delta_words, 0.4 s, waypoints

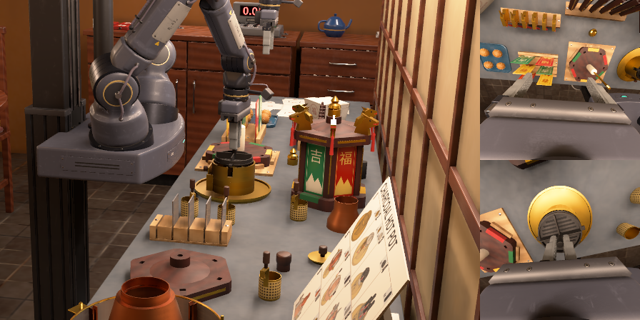R 5 517 1900, 0 100 0, -31 0 -95, 13. L 100 321 2342, 0 100 0, -13 0 -99, 110. Base. Camera 651, 1 28 96, 100 -4 0

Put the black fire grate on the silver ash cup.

R down 10 close 6 L right 0 tipaway 0 B500500500
